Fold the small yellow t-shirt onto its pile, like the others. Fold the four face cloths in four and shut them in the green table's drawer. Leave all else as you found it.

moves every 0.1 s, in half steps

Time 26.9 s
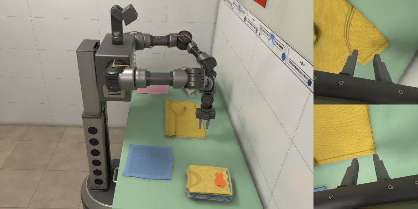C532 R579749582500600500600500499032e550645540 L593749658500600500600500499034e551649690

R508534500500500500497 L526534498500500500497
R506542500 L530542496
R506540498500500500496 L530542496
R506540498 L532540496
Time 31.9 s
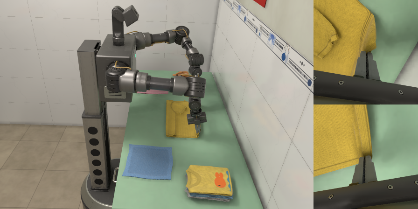C532 R572757582521598500598479499002e550653533 L578742657519598500598481499002e546645707

R482492500500500488500 L446486499500500492500
R484496500500500488500 L448494501500500492500
R484500498500500488500 L450500501500500492500
R484502500500500488500 L450506501500500490500
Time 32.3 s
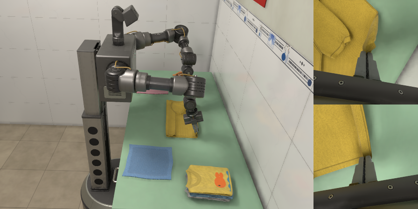C532 R569756582529596500596471499002e550652533 L568741657524597500597476499002e545645710

R484502500500500488500 L450510501500500490500
R484502500500500488500 L448516501500500490500e504508492
R484504500500500488500 L452522501500500492500e508514486
R486508500500500490500 L454526499500500492500
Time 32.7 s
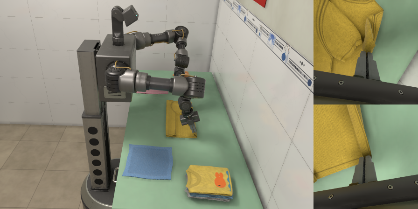C532 R566756582536593500593464499002e550653534 L558744657530595500595470499002e545646710

R488510498498500490500 L456530499500500492500
R488510498498500488500 L458534501500500490500
R488510500500500488500 L460536500500500490500
R488512500500500488500 L466538500500500490500
